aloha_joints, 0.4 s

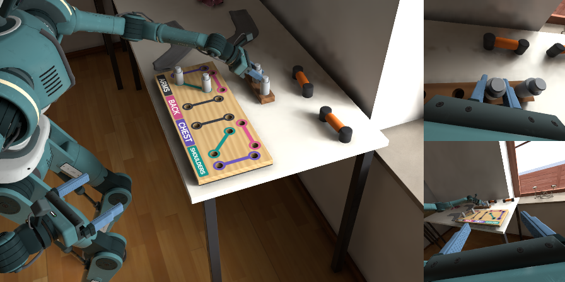R joints -36 30 65 122 129 -76 123, 285 -390 255, 71 70 -10, 69 -72 -5, 110. L joints 56 32 -59 64 -148 47 39, 713 283 51, 73 5 -68, 5 -100 -1, 31. Torso joints 385. Base. Camera 542 -1016 983, -1 72 -69, 100 -4 -6
[0.978, 0.567, -1.026, 1.115, -2.587, 0.816, 0.679, 0.28, -0.630, 0.515, 1.134, 2.136, 2.249, -1.334, 2.152, 1.00, 0.385, 0.000, 0.000, 0.000]

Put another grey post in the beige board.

[1.029, 0.616, -1.014, 1.311, -2.504, 0.949, 0.621, 0.00, -0.630, 0.516, 1.133, 2.136, 2.249, -1.333, 2.152, 1.00, 0.385, 0.000, 0.000, 0.000]
